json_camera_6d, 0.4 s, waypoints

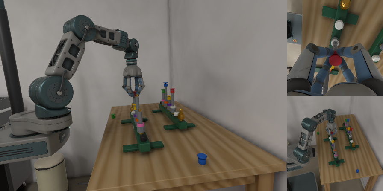R -55 -10 896, 6 98 17, 93 1 -38, 17, tips 0 -17 155, 18 0 156, 0 18 156, -18 0 156. Base. Camera 1150, -6 -99 -16
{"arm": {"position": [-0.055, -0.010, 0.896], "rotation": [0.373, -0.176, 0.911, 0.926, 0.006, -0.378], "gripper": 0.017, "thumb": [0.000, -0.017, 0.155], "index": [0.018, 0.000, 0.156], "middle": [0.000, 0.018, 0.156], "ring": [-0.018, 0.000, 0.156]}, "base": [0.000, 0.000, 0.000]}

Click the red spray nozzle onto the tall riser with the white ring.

{"arm": {"position": [-0.054, 0.009, 0.898], "rotation": [0.373, -0.168, 0.912, 0.926, 0.009, -0.377], "gripper": 0.002, "thumb": [0.000, 0.010, 0.137], "index": [-0.022, 0.000, 0.124], "middle": [0.000, -0.023, 0.125], "ring": [0.022, 0.000, 0.124]}, "base": [0.000, 0.000, 0.000]}
